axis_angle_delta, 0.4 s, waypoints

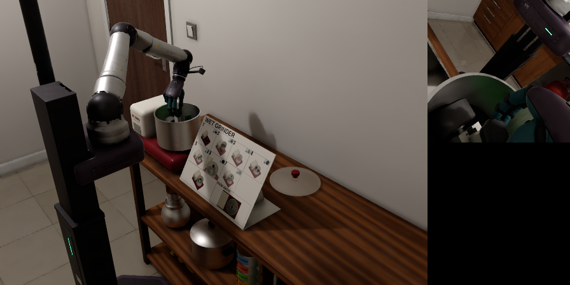R 482 209 235, -1 0 -100, -90 -44 1, 36, tips 16 23 124, 24 73 126, 7 73 126, -10 43 56, -22 41 51. Base. Camera -463 -1245 1054, 54 68 -50, 77 -63 -3

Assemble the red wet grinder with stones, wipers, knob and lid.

position: 0.1 0.2 0.0; rotation: 0.06 -0.03 1.00 7.8; gripper: 4.3; thumb: 0.0 -0.4 0.0; index: 0.0 0.5 0.0; middle: 0.0 0.5 0.0; ring: 0.0 0.0 0.0; little: 0.1 -0.1 0.1
base: 0.0 0.0 0.0
